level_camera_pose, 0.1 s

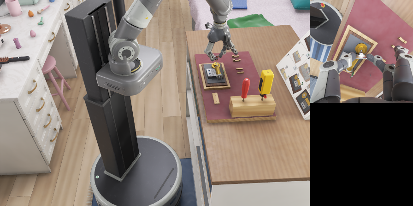R 271 942 1350, 1 100 1, 88 -1 48, 28, tips 0 -27 175, 30 99 175, 0 24 178, -30 104 173. Base. Camera 1066, -4 68 73, 100 6 0
R568736587501600501588499548028t500500500i500500500m500500500r500500500 B500500500

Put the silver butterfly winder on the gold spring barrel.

R568737588500600500588500548013t500514496m500480492r500505497
